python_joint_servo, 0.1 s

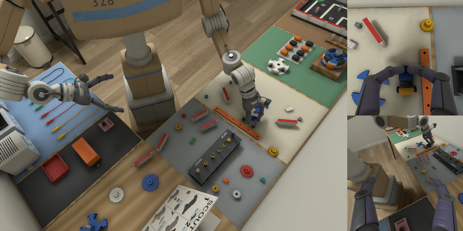R joints 38 45 -42 106 -72 16 136, 304 -117 240, -15 82 -55, 98 8 -16, 126, tips 0 -74 146, 0 74 147. L joints 11 11 -4 78 13 -62 114, 469 413 28, 42 27 -86, 54 -84 0, 5, tips 0 12 130, 0 -9 131. Torso joints 634. Base. Camera 842 12 865, -52 7 -85, 26 96 -8
right.servo_j([0.671, 0.783, -0.729, 1.854, -1.265, 0.274, 2.369])
right.gripper.move(0.126)
right.move_thumb(0.000, -0.074, 0.146)
right.move_index(0.000, 0.074, 0.147)
left.servo_j([0.185, 0.195, -0.072, 1.353, 0.229, -1.082, 1.992])
left.gripper.move(0.005)
left.move_thumb(0.000, 0.012, 0.130)
left.move_index(0.000, -0.009, 0.131)
torso.move(0.634)
base.move(0.000, 0.000, 0.000)

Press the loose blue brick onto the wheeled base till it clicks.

right.servo_j([0.672, 0.782, -0.729, 1.852, -1.266, 0.274, 2.369])
left.servo_j([0.190, 0.189, -0.069, 1.314, 0.224, -1.049, 1.993])
left.gripper.move(0.000)
left.move_thumb(0.000, 0.008, 0.130)
left.move_index(0.000, -0.004, 0.131)
